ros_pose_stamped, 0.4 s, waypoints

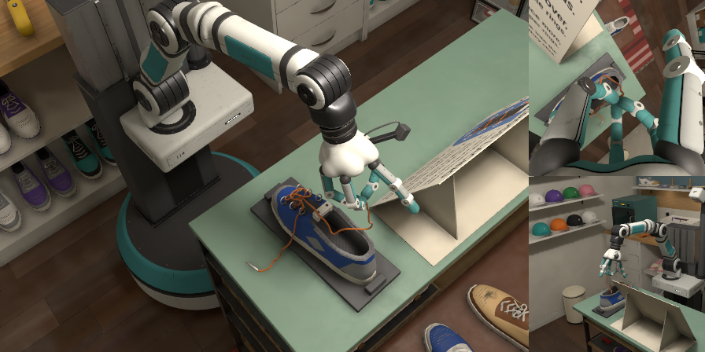R 733 30 232, 41 0 -91, -1 -100 0, 2, tips 0 -9 133, 93 -30 143, 6 6 133, -6 8 135, -102 -33 139. Base. Camera 1087 -420 1114, -48 33 -81, 66 75 -8
pose: {position: {x: 0.7333, y: 0.0296, z: 0.2318}, orientation: {x: 0.978, y: -0.003, z: 0.210, w: 0.001}}
gripper: {position: 0.0024}
thumb: {thumb_x: 0.0000, thumb_y: -0.0087, thumb_z: 0.1333}
index: {index_x: 0.0933, index_y: -0.0301, index_z: 0.1431}
middle: {middle_x: 0.0062, middle_y: 0.0062, middle_z: 0.1335}
ring: {ring_x: -0.0064, ring_y: 0.0079, ring_z: 0.1346}
little: {little_x: -0.1018, little_y: -0.0333, little_z: 0.1386}
base: {forward: 0.0000, left: 0.0000, turn_left: 0.000}

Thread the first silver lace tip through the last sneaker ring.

pose: {position: {x: 0.7162, y: 0.0465, z: 0.2032}, orientation: {x: 0.982, y: -0.050, z: 0.181, w: -0.009}}
gripper: {position: 0.0000}
thumb: {thumb_x: 0.0000, thumb_y: -0.0042, thumb_z: 0.1302}
index: {index_x: 0.0930, index_y: -0.0299, index_z: 0.1433}
middle: {middle_x: 0.0028, middle_y: 0.0032, middle_z: 0.1305}
ring: {ring_x: -0.0020, ring_y: 0.0027, ring_z: 0.1307}
little: {little_x: -0.1022, little_y: -0.0334, little_z: 0.1385}
base: {forward: 0.0001, left: -0.0001, turn_left: 0.000}
